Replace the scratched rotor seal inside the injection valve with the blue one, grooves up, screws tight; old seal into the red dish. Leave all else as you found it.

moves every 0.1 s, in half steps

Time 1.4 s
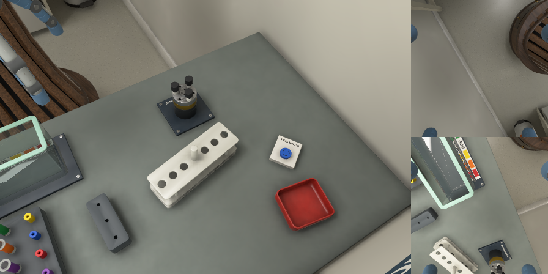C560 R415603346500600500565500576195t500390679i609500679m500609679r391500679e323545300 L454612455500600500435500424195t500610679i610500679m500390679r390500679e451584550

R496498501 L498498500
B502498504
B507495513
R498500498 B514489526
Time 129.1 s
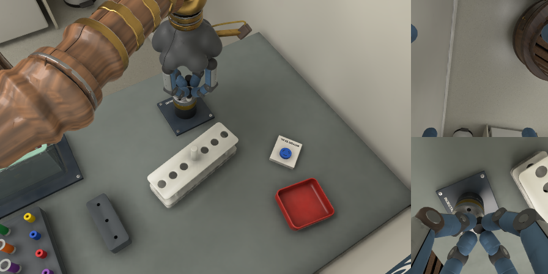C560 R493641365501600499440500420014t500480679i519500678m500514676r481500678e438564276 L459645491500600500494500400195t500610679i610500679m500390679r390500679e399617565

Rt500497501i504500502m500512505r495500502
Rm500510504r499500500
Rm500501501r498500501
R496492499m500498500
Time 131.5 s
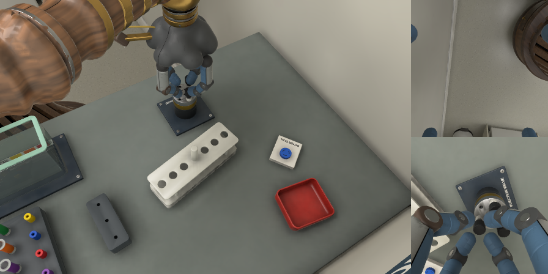C560 R490639364500600500567500574024t500478679i521500679m500522679r479500679e436549277 L459645491500600500494500400195t500610679i610500679m500390679r390500679e399617565

R497498509500594500500
R496498513500592500500e509482519
R497500519502590500500e510480521
R498498521502590500500e510480523
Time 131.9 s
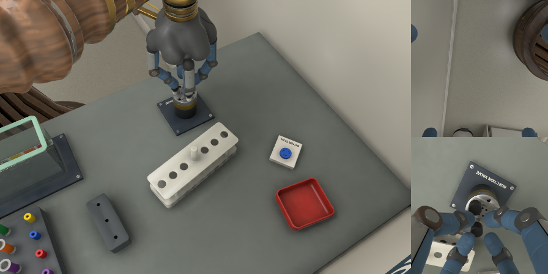C560 R490639368500600500599500513024t500478679i521500679m500522679r479500679e437544280 L459645491500600500494500400195t500610679i610500679m500390679r390500679e399617565

R498498521500590500500e512484522
R498498521500590500500e512482524
R501498518500590500500e511480525
R504498513500592500500e508482521
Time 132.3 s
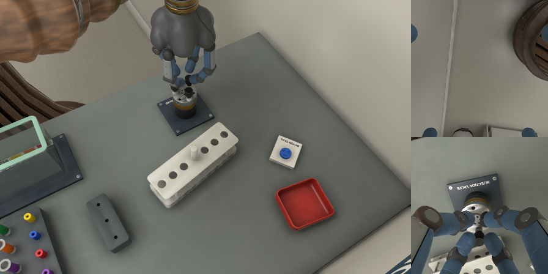C560 R491639372499600500585501447024t500478679i521500679m500522679r479500679e439539286 L459645491500600500494500400195t500610679i610500679m500390679r390500679e399617565

R506498509502594498500e506482519
R507498505502596498500e503480518
R506498501500596500500
R504500499500598500500e501478518
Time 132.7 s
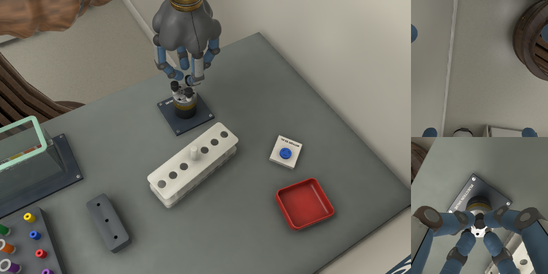C560 R493639374500600500527500404024t500478679i521500679m500522679r479500679e440535290 L459645491500600500494500400195t500610679i610500679m500390679r390500679e399617565

R500502498500598500500
R498504498502582498500
R497512496500544498500
R497516496e510520498
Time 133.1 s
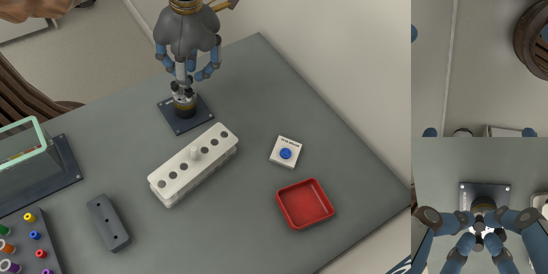C560 R493641374500600500480500402023t500478679i521500679m500521679r479500679e440531292 L459645491500600500494500400195t500610679i610500679m500390679r390500679e399617565

R498510498e509522496
Re506512501
Rm501502501
hold
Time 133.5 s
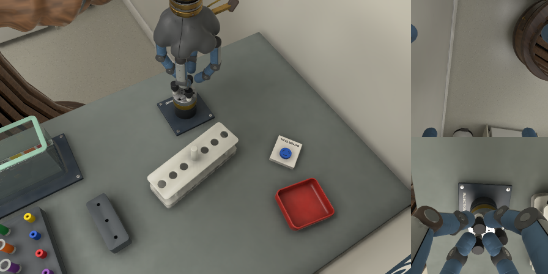C560 R493642374500600500480500402022t500478679i521500679m499520678r479500679e440533292 L459645491500600499494499400195t500610679i610500679m500390679r390500679e399617565

hold
hold
Rt500505500i495500500m501497501r505500500
Rt500506500
Rt500503499i497500499m501499500r503500499
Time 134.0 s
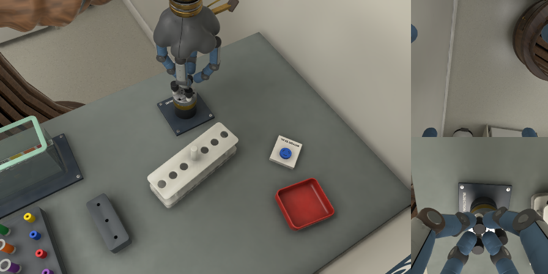C560 R493642374500600500480500402016t500482679i519500679m500518679r482500680e440533292 L459645491500600500494500400195t500610679i610500679m500390679r390500679e399617565

Rt500504498i494500497m500495498r506500497
Rt500507496i490500494m500490494r511500494
Rt500508495i488500493m500488493r513500493
R498498498502484500500t500507496i489500494
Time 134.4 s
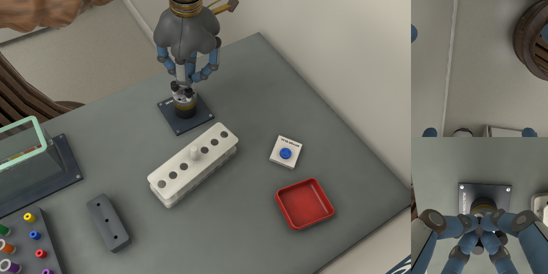C560 R493642374500600500482500402012t500484678i516500677m500516678r483500678e440533292 L459645491500600500494500400195t500610679i610500679m500390679r390500679e399617565

R498498498502446500500e505520493
R498498498500416500500t500503499i496500498m500495498r507500496
R498500498500406500500e506532491
R500504498500404500500i497500499m500498499
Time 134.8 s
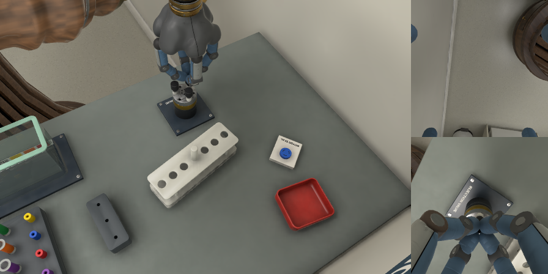C560 R493641374500600500542500409005t500487676i512500676m499512676r487500676e441537289 L459645491500600499494499400195t500610679i610500679m500390679r390500679e399617565

R500504498500404500500t500501499i496500498m500497498r505500498e509534494
R498504498500406500500t500502499i495500498m501496498r506501497
R498504498500406500500t500503498i494500497m501494497r507501496e507530495
R498506498500406500500i493499496r508501495
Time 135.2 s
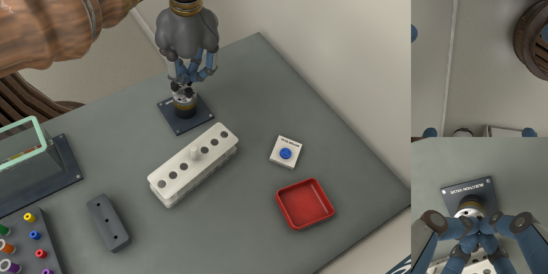C560 R493641374500600500591500460004t500488676i512500676m499512676r487499676e441543287 L459645491500600499494499400195t500610679i610500679m500390679r390500679e399617565

R498506498500406500500t500504498i492500495m501492496r509501495e508528499
R498506498500406500500t500504498i491500495m501491495r510501495
R498504498500406500500t500505497i490500494m501490494r511501494e508528501
R498506498500406500500t500506496i489500493r512501493
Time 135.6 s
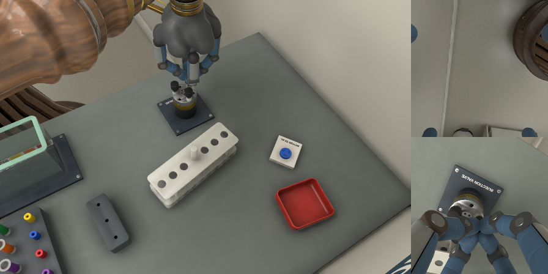C560 R493641374500600500596500530003t500488676i512500676m499511675r488499676e442548285 L459645491500600500494500400195t500610679i610500679m500390679r390500679e399617565

R498506498500406500500i488500493m501489494r513501493e506524499
R498506498500406500500
R498506498500406500500e506522501
R498506498498406500500
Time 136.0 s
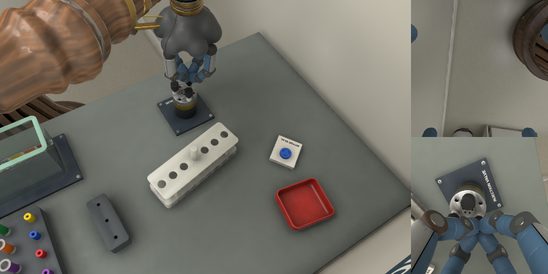C560 R493641374500600500553500585002t500488675i512500676m499511676r488498676e442552284 L459645491500600500494500400195t500610679i610500679m500390679r390500679e399617565

R497506496498406500500m501490493e507520503
R497506496500406500500
R497506496500406500500e504522499
R497506496500406500500e505516503
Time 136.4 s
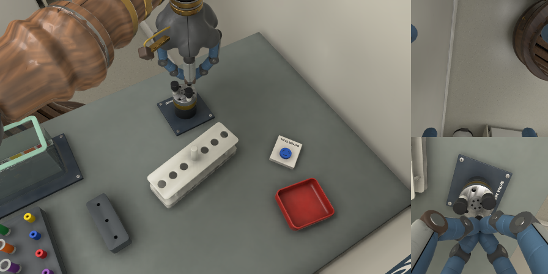C560 R493641374500600500484500599003t500489675i512500676m500511675r488498676e443555284 L459645491500600500494500400195t500610679i610500679m500390679r390500679e399617565

R497506496500406500500
R497506496500406500500e504518501
R500506498500406500500
R500506498500406500500e505516503
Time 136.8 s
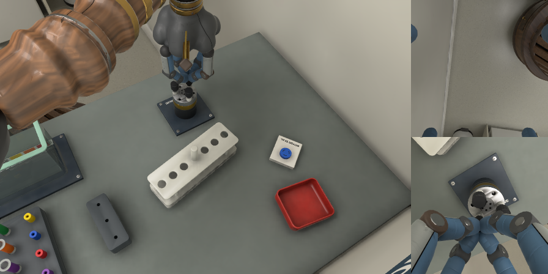C560 R493641374500600500423500564003t500489675i512500676m500511675r488498676e443558283 L459645491500600500494500400195t500610679i610500679m500390679r390500679e399617565

R500506498500406500500
R500506498500406500500e502518498
R500506498500406500500
R500506498500406498500t500505497e502514500
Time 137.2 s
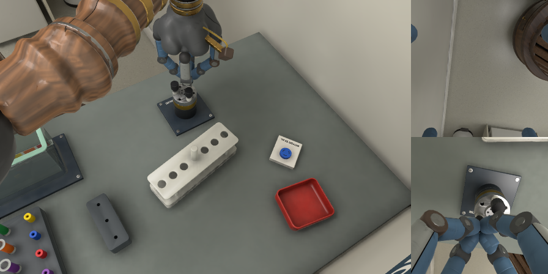C560 R493641374500600499400500497003t500489675i512501676m500512676r488499676e443561283 L459645491500600500494500400195t500610679i610500679m500390679r390500679e399617565

R498506498500406498500
R498506498500404500500e502510502
R500506498500404500500
R500506498500410500500t500501500i495500497m500496498r505501497e502516500
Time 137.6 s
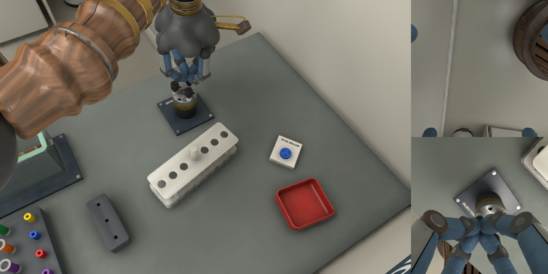C560 R493641374500600500427500432003t500489675i512501676m500512676r488499676e443563282 L459645491500600500494500400195t500610679i610500679m500390679r390500679e399617565

R500506498500442500500t500496502i501499500m500502501r499501500
hold
Rt500501500i496499498m501496498r504501498
Rt500507496i489500494m501490494r511500494
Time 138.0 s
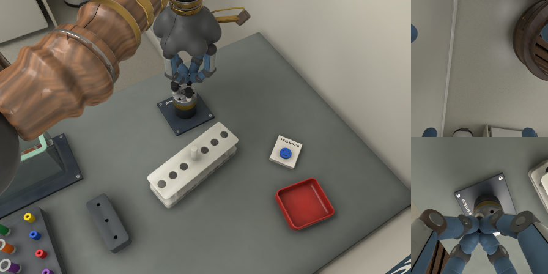C560 R493641374500600500439500420006t500487677i512500676m499513676r488500676e443564282 L459645491500600500494500400195t500610679i610500679m500390679r390500679e399617565

R498506498502500500500t500508495i487500493m501488493r512500493
Rt500503498i493500496m501493496r508500496
Rt500495501i503500500m501503500r497501500
Rt500489503i510500503m501510503r490501503
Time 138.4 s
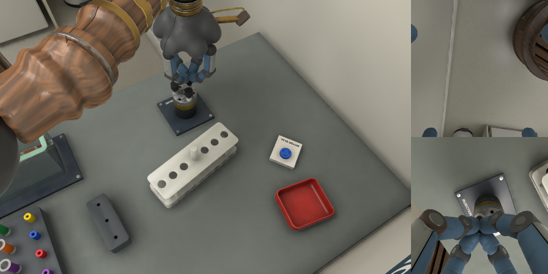C560 R493641374501600500440501420007t500486676i513500675m499513675r487500675e443564282 L459645491500600500494500400195t500610679i610500679m500390679r390500679e399617565

Rt500489503i512500503m501512503r488501503
Ri512500504m501512504r487500504
Ri505500501r494500501
Rm500501500r499500500
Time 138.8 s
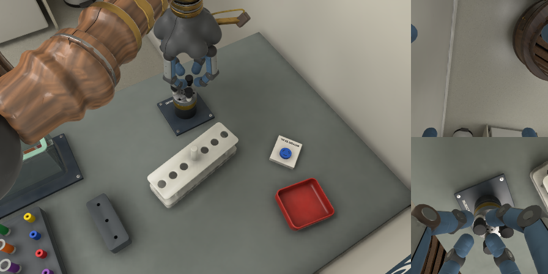C560 R493642374500600500439501420028t500476679i525500679m501525679r475500679e443564282 L459645491500600500494500400195t500610679i610500679m500390679r390500679e399617565

Ri499500500m499499500r501500500
hold
R498498498
R498492498
